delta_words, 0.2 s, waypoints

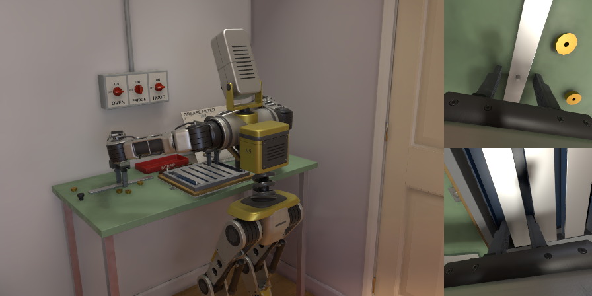R -60 617 1910, -1 100 0, -79 0 -61, 31. L -469 638 1749, 0 100 0, 61 0 -79, 56. Base. Camera 652, -1 27 96, 100 3 0

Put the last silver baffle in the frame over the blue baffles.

R right 0 open 10 L right 0 close 40 B500500500
